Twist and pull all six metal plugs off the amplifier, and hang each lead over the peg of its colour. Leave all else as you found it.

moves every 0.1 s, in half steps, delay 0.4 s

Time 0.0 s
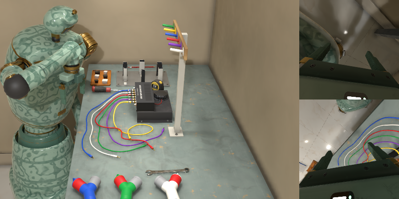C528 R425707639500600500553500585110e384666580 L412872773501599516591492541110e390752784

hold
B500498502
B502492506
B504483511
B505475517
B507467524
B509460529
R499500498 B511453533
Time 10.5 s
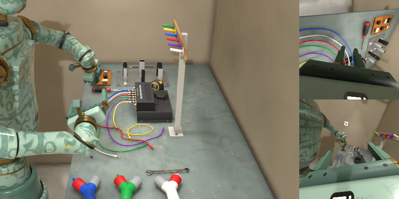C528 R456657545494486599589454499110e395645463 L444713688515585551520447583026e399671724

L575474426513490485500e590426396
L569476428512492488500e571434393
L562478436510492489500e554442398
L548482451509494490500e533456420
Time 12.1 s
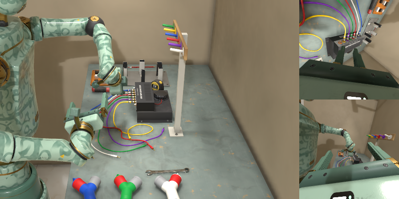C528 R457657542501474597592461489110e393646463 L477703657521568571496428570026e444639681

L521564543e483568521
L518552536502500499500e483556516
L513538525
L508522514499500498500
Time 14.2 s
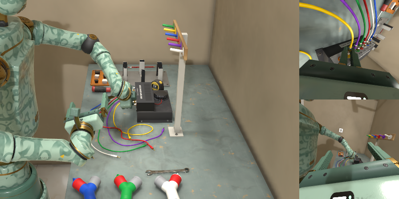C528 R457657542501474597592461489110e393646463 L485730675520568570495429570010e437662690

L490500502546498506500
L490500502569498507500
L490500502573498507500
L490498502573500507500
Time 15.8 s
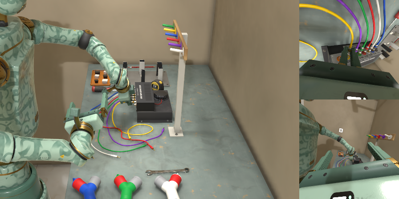C528 R457657542501474597592461489110e393646463 L483730675521587545494456589010e429661703

L486496497568500505500e530510389
L481494495543500503500e522494425
L476496495e512484468
L482498499503500501500
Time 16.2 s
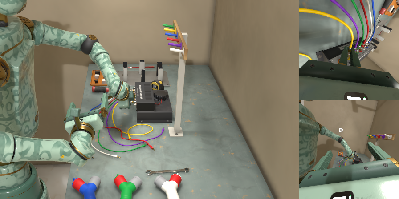C528 R457657542501474597592461489110e393646463 L483730675519562576495424564010e437664688

hold
L498500501
hold
L497496499500502500500
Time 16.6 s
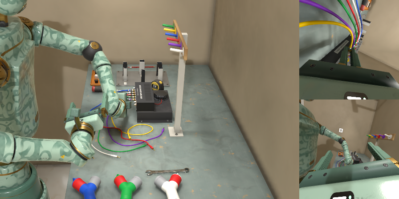C528 R457657542501474597592461489110e393646463 L479729675518535592497407536010e442663673

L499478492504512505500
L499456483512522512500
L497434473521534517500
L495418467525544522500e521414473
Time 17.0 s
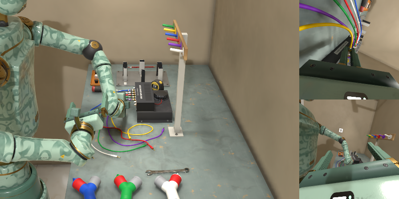C528 R457657542501474597592461489110e393646463 L478729675518535592498407536010e442663672

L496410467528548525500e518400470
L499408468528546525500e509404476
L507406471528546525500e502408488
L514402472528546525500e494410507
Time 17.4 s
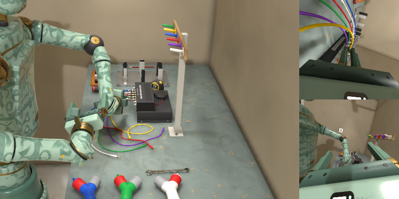C528 R457657542501474597592461489110e393646463 L478719671534529590513404526012e445650670

L521400478528546525500e485424537
L528402479526548526500e476462589
L534404483526546524500e466506628
L537404490524544520500e456528630
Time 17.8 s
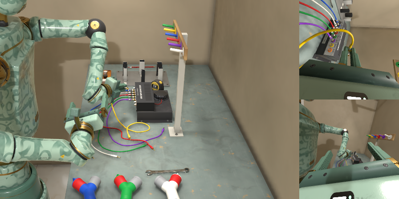C528 R457657542501474597592461489110e393646463 L478701665557522579534406502010e446635668

L543402494525544517500
L545396493526546519500
L545394487527548521500
L546392485527550523500
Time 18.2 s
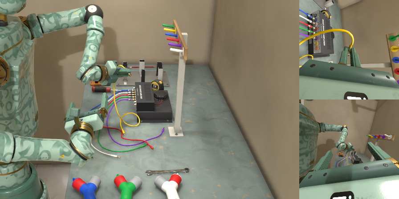C528 R457657542501474597592461489110e393646463 L484681660577523560547417472010e441626685

L548392486528550525500
L546390486526550526500
L545394487526550524500
L541400489523546523500
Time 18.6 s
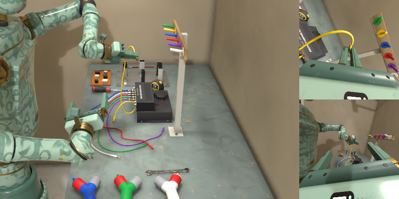C528 R457657542501474597592461489110e393646463 L493661658589528537545432443010e431620703

L533418490518538516500
L523438492511528510500
L514464498507516506500
L504484500
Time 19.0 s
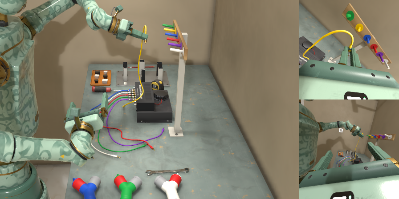C528 R457657542501474597592461489110e393646463 L503639655591540511531453417010e419609711

hold
hold
hold
hold
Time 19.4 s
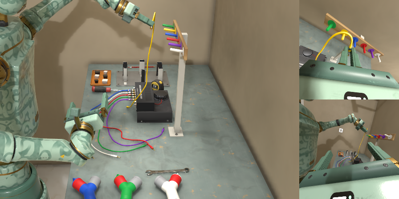C528 R457657542501474597592461489110e393646463 L508626653587549496516463408010e416604711

hold
hold
hold
L500498500
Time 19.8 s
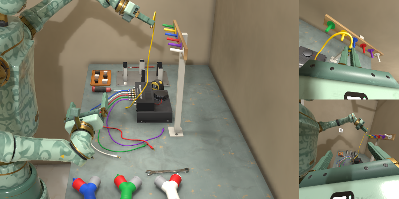C528 R457657542501474597592461489110e393646463 L508626653587549496516464408010e416604711

hold
hold
hold
hold
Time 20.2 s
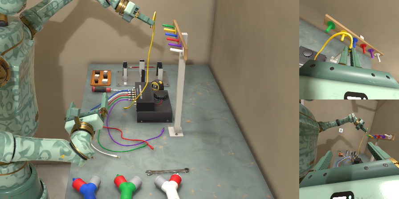C528 R457657542501474597592461489110e393646463 L508626653587549496516464408010e416604711

hold
hold
hold
hold
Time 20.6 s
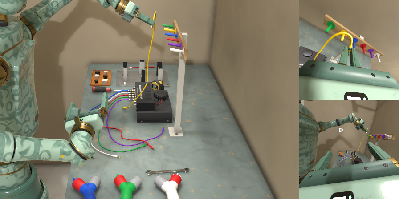C528 R457657542501474597592461489110e393646463 L509626653587549496516464408010e416604711

hold
hold
hold
hold
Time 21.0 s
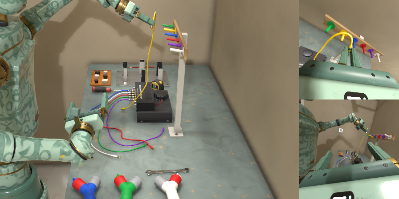C528 R457657542501474597592461489110e393646463 L509626653587549496516464408010e416604711

hold
hold
hold
hold
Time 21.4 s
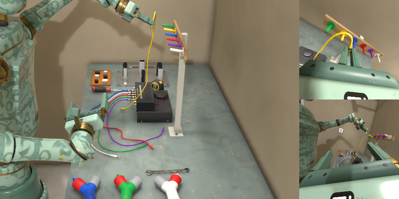C528 R457657542501474597592461489110e393646463 L509626653587549496516464408010e416604711

L502500499
L515502494
L531504486
L551504487
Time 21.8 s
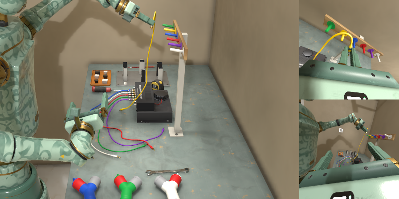C528 R457657542501474597592461489110e393646463 L509626653587549496516464408010e416604711

L563504494501500502500
L562504502505502502500
L551508506512502502500
L529516507522504506500
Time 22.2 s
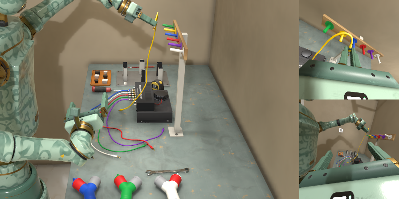C528 R457657542501474597592461489110e393646463 L512626652587549496516464408010e419605709

L508524508530508509500
L499536507528508510500
L497548503522508506500e505504496
L498562501514508503500
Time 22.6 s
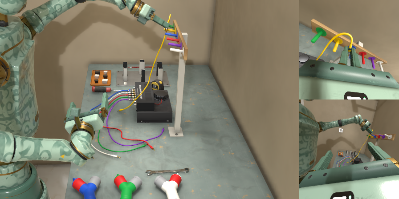C528 R457657542501474597592461489110e393646463 L525628651586551497516468407010e426606702

L498568494506510499500
L495574478494512496500
L492580457481516491500
L491582443473520488500
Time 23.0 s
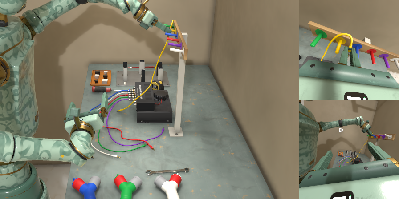C528 R457657542501474597592461489110e393646463 L526635653583556502511487401010e427607700

L491584439472522486500
L492590442476518489500
L494598446481512491500
L497602449486508493500
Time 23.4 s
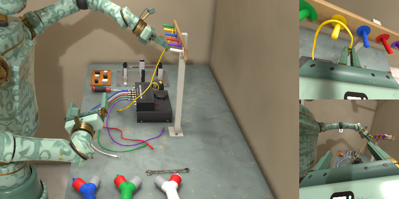C528 R457657542501474597592461489110e393646463 L525651648585553494503484401010e429615703

L498604455491506495500
L498602481496504495500
L497600514
L496584556504502498500
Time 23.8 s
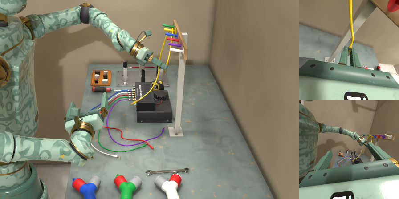C528 R457657542501474597592461489110e393646463 L524670636587543475489468406010e432633705

L495562583509502500500
L494542581510502502500
L495530563507500501500
L497516534
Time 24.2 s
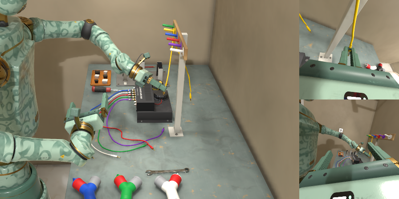C528 R457657542501474597592461489110e393646463 L524692632587540471485464408010e433651702

L498504512
L501498502501500502500
L500498500
hold
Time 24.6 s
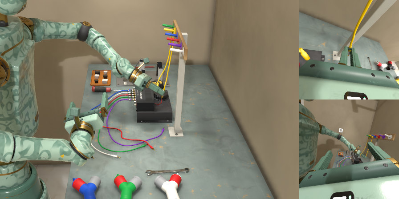C528 R457657542501474597592461489110e393646463 L523703648587542472484470406010e427654709

hold
hold
hold
hold
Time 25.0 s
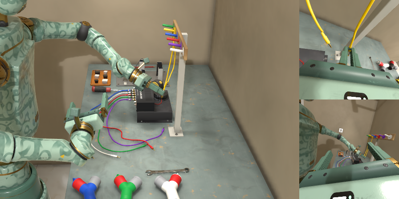C528 R457657542501474597592461489110e393646463 L523703649586542473485470406010e427654710

hold
hold
hold
hold
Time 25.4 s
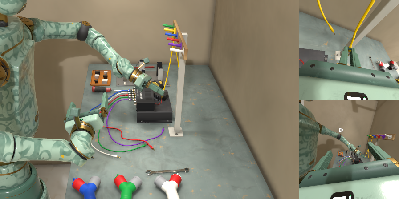C528 R457657542501474597592461489110e393646463 L523703649586542473485470406010e427654710

hold
hold
hold
hold
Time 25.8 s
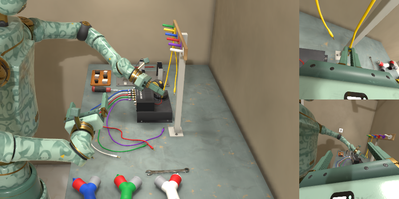C528 R457657542501474597592461489110e393646463 L523703649586542473485470406010e427654710

hold
hold
hold
hold
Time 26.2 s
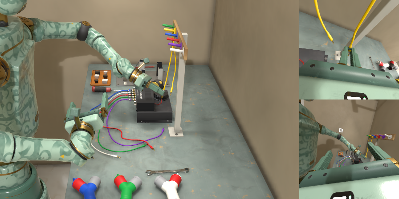C528 R457657542501474597592461489110e393646463 L523703649586542473485470406010e427654710

hold
hold
hold
hold
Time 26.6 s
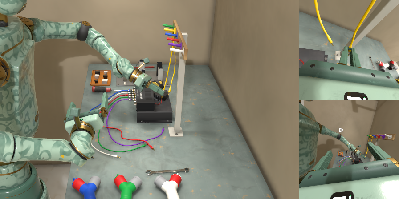C528 R457657542501474597592461489110e393646463 L523703649586542473485470406010e427654710

hold
hold
hold
hold
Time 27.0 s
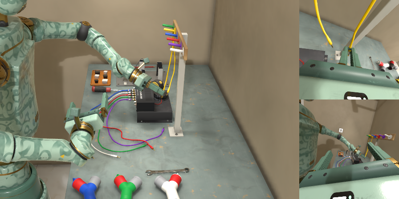C528 R457657542501474597592461489110e393646463 L523703649586542473485470406010e427654710

hold
hold
hold
hold
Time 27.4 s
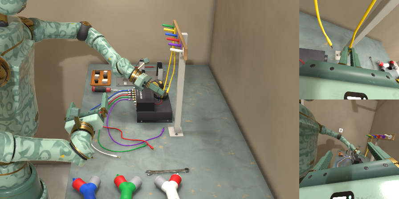C528 R457657542501474597592461489110e393646463 L523703649586542473485470406010e427654710

hold
L500500500500500500517
hold
hold
L498498501
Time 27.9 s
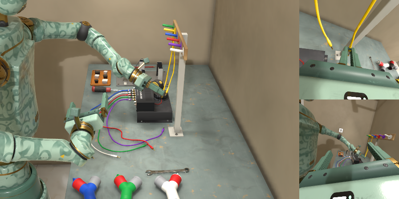C528 R457657542501474597592461489110e393646463 L523703649586542473485470406010e427654710

L491496500497496499500
L471494498489486496500e485516511
L446490497482474493500
L422484497473462492500
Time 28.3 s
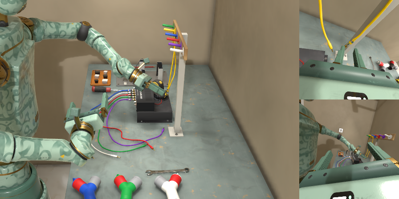C528 R457657542501474597592461489110e393646463 L523704649586542473485470406027e427654710

L413484501467454490500
L426488506464450487500
L446496512464450487500
L462504519465450489500e488568468
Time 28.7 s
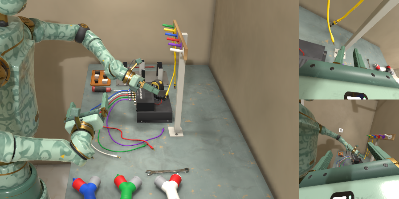C528 R457657542501474597592461489110e393646463 L515702649591538481496462408027e424657712

L470510522465448489500e491568458
L472512521464448487500
L471512524465448489500
L471512524465448489500
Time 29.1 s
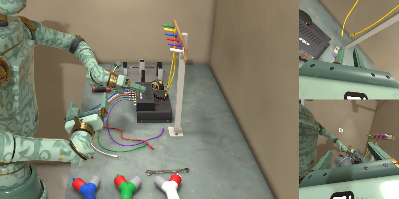C528 R457657542501474597592461489110e393646463 L500700650596529506523440424027e417671711

L471512524465448489500
L470512522465448489500
L470514522466448491500
L470514522466448491500e478550424
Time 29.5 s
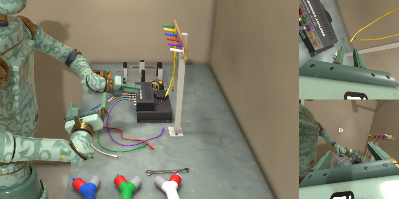C528 R457657542501474597592461489110e393646463 L494702655590527534540421454027e414686702

L470514522467448490500
L470514522467448488500
L468514521465450489500
L469516520466450491500
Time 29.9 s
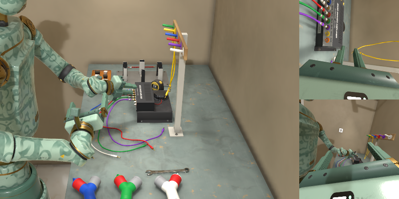C528 R457657542501474597592461489110e393646463 L489705659576532557544411492027e408700688

L475522522466448491500
L486536528466448491500
L499550533467452490500
L510560537470456491500e517492475
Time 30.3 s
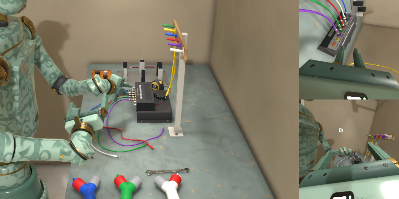C528 R457657542501474597592461489110e393646463 L482707664555543572533410530027e403708672

L515560535473462492500
L514544527480472494500
L509528516487484495500
L503512507
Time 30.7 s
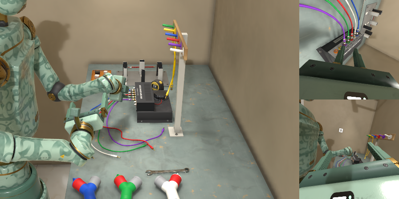C528 R457657542501474597592461489110e393646463 L481717672528561574507421561027e403709657

L501504502497498499500
hold
hold
hold
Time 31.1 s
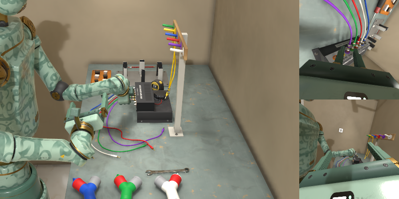C528 R457657542501474597592461489110e393646463 L484724676520567571495428569027e406707656

hold
L498500501
hold
hold
